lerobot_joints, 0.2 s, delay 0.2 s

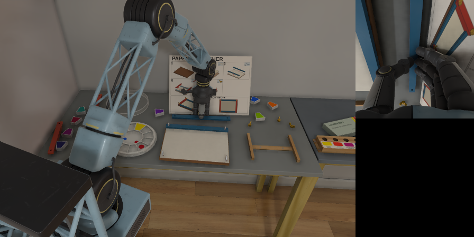R joints 1 44 -7 93 10 40 -33, 797 -70 35, 6 2 -100, 94 33 7, 1, tips 0 -13 176, 30 11 179, 0 11 179, -30 11 179. Torso joints 448. Base. Camera -247 -398 864, 72 32 -62, 40 -92 0
{"j1.pos": 1.0, "j2.pos": 44.0, "j3.pos": -7.2, "j4.pos": 93.1, "j5.pos": 10.1, "j6.pos": 40.2, "j7.pos": -33.1, "grip.pos": 0, "thumb_x.pos": 0.0, "thumb_y.pos": -13.0, "thumb_z.pos": 175.9, "index_x.pos": 30.3, "index_y.pos": 11.1, "index_z.pos": 178.8, "middle_x.pos": 0.0, "middle_y.pos": 11.1, "middle_z.pos": 178.7, "ring_x.pos": -30.3, "ring_y.pos": 10.9, "ring_z.pos": 179.0, "t1.pos": 447.8, "forward.pos": 0.0, "left.pos": 0.0, "turn_left.pos": 0.0}

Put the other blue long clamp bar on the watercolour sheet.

{"j1.pos": 1.0, "j2.pos": 39.4, "j3.pos": -7.6, "j4.pos": 94.1, "j5.pos": 9.3, "j6.pos": 43.9, "j7.pos": -32.8, "grip.pos": 0, "thumb_x.pos": 0.0, "thumb_y.pos": 5.6, "thumb_z.pos": 167.0, "index_x.pos": 30.3, "index_y.pos": -1.0, "index_z.pos": 173.8, "middle_x.pos": 0.0, "middle_y.pos": -1.1, "middle_z.pos": 173.7, "ring_x.pos": -30.3, "ring_y.pos": -1.7, "ring_z.pos": 173.3, "t1.pos": 448.0, "forward.pos": 0.1, "left.pos": 0.0, "turn_left.pos": 0.0}
